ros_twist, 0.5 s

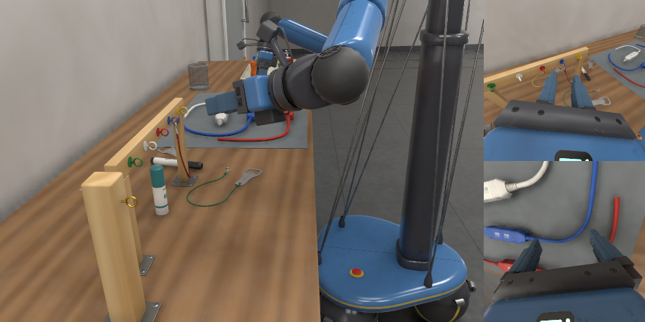R 455 -4 51, 15 27 -95, 29 -93 -22, 94. L 338 775 212, 88 -36 -31, -43 -88 -18, 30. Base. Camera 117 1437 409, 25 -88 -40, -97 -26 -5

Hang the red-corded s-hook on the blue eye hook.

right_twist: {linear: {x: 0.000, y: 0.000, z: 0.000}, angular: {x: 0.00, y: 0.00, z: 0.00}}
right_gripper: {position: 0.094}
left_twist: {linear: {x: -0.003, y: 0.001, z: 0.002}, angular: {x: 0.00, y: 0.00, z: 0.00}}
left_gripper: {position: 0.030}
cmd_vel: {linear: {x: 0.000, y: 0.000}, angular: {z: 0.000}}
